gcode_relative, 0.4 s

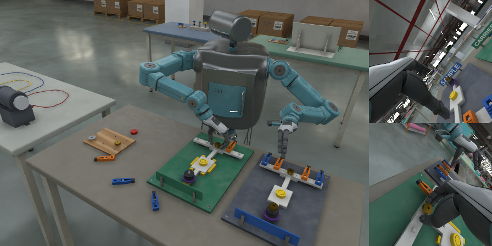R 474 26 50, -1 -1 -100, 18 98 -1, 32, tips 15 23 124, 24 70 125, 7 71 125. L 571 290 131, 70 8 -71, -71 19 -68, 96, tips 15 12 123, 21 -106 124, 4 -106 125. Base. Camera 1479 175 748, -82 -25 -51, -30 95 2

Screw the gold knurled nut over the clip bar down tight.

T1 G91 G1 X0.9 Y0.5 Z-0.3 A0.4 B0.1 C39.6 S32.6
